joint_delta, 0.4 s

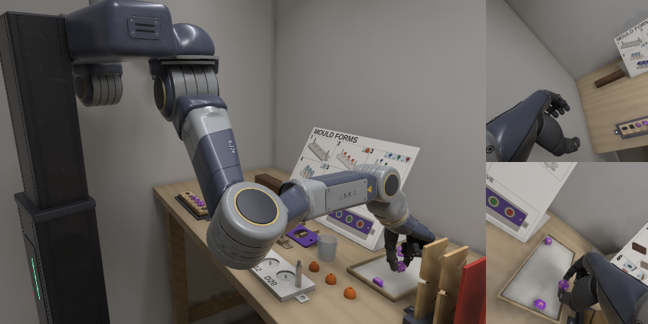R joints 104 57 -94 92 50 -51 11, 414 -507 59, 0 0 -100, 95 -31 0, 9, tips 15 30 124, 15 64 125, 6 44 71, -10 40 63, -21 39 57. L joints 95 104 -49 101 106 -90 15, 384 378 452, 0 -2 -100, -100 3 0, 54, tips 15 -12 124, 21 -81 126, 4 -82 125, -13 -82 122, -28 -84 109. Torso joints 630. Base. Camera -291 -759 469, 66 70 -26, 73 -69 -1

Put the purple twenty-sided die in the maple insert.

R506560484596701469264491t501507498i501493498m500500495r500500496l500500497 L499499498501499501500501t500500500i500500500m500499500r500500500
